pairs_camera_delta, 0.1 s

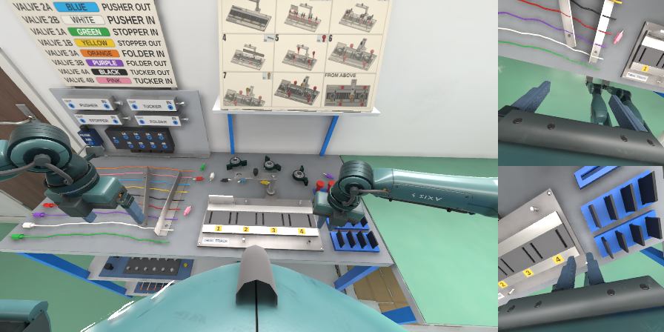R 227 175 522, 0 72 70, 97 18 -18, 21. L -317 121 415, 0 72 69, 100 2 -2, 110. Base. Head 2 44. Camera 563, 0 -72 -70

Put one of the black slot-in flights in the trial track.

R: position x=+39 y=+13 z=-7 rotation rx=+0.0 ry=-6.8 rz=-6.6 grip=+3 | L: position x=+0 y=+0 z=+0 rotation rx=+0.1 ry=-0.1 rz=+0.1
